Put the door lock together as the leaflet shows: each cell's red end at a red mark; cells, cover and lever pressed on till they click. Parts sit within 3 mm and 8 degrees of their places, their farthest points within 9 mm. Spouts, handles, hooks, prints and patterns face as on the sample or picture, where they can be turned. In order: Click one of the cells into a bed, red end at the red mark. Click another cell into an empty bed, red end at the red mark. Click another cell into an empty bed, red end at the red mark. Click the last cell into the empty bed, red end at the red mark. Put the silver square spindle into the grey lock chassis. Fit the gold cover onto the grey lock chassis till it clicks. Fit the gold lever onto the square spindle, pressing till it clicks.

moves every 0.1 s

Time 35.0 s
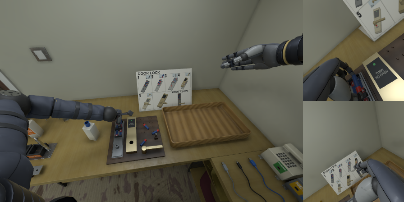C542 R563546349422552533549519585096t515488623i521606624m504606625r487607622l472604602e622573264 L446658368499600498513498401030t515484625i515424625m506455563r490458556l478458551e393564309

L500505500t500495500i500505500
L499501500t501500500i500499500r500501500
L499500500t501501500i501498500r500501500
L499499500t500502500i500497500
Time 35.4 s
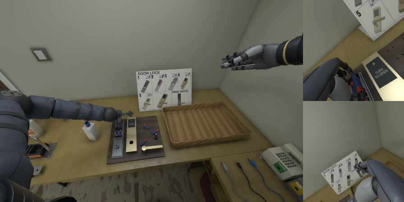C542 R563546349422552534549519585096t515488623i521606624m504606625r487607622l472604602e622574264 L446659368499600498513498401032t515486625i515422625m506455563r490458556l478458551e393564309

L500496500t500504500i501496500
L500492499502500500500t500498500i500501500m500501503r500500502l500501502
L500492499t500489500i500510500m500502512r500502510l501502509
L500495500t500488500i500512500
